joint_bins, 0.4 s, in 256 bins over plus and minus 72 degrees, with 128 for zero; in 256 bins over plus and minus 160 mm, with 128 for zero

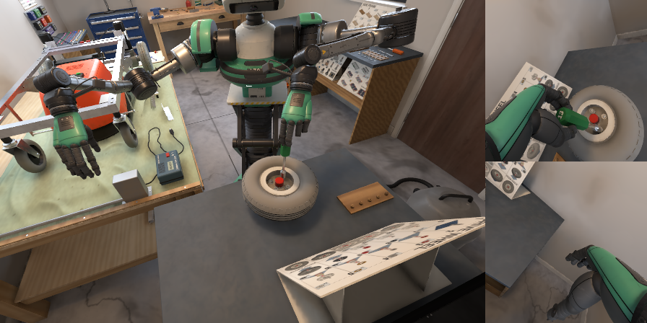R joints 64 51 -22 66 71 -87 -29, 583 -436 281, 0 0 -100, 89 46 0, 95, tips 15 -8 124, 21 102 126, 4 102 125, -12 103 122, -27 100 104. L joints 118 53 -106 120 74 -64 59, 475 110 269, 0 -1 -100, -97 25 0, 22, tips 15 -28 124, 24 -67 125, 7 -63 125, -10 -43 56, -22 -42 51. Torso joints 319. Base. Camera 1016 50 690, -72 -11 -69, -8 99 -7

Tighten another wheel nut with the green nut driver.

128 128 128 128 128 128 128 253 128 128 128 128 128 128 128 128 128 128 128 128 128 128 128 131 126 127 128 128 125 134 20 128 128 128 128 128 128 128 128 128 128 128 128 128 128 128 128 128 128 128
